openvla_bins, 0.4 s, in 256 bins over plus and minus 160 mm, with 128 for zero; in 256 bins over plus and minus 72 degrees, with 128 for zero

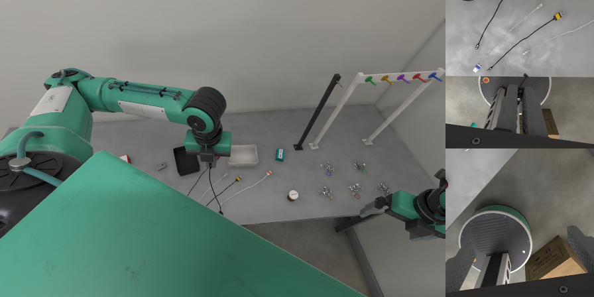R 434 197 510, 0 56 83, 87 40 -27, 110. L -34 42 566, 1 58 82, 100 6 -5, 7. Head 29 55. Camera 800, 0 -57 -82

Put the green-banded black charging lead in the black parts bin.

127 128 128 128 128 128 255 71 70 160 128 95 81 0 128 128
